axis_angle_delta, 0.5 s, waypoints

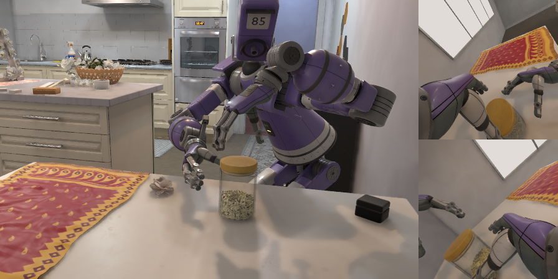R 463 386 91, -35 90 -25, 93 37 0, 96, tips 15 -12 123, 21 106 124, 4 106 125, -13 107 122. L 438 453 187, 0 0 -100, -100 0 0, 96, tips 15 12 123, 21 -106 124, 4 -106 125, -13 -107 122. Camera 857 1168 405, -42 -87 -25, -90 43 2

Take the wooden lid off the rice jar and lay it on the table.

right position: -2.3 6.3 -1.7; rotation: -0.65 -0.02 -0.76 0.3; thumb: 0.0 0.0 0.0
left position: 0.0 0.0 -4.8
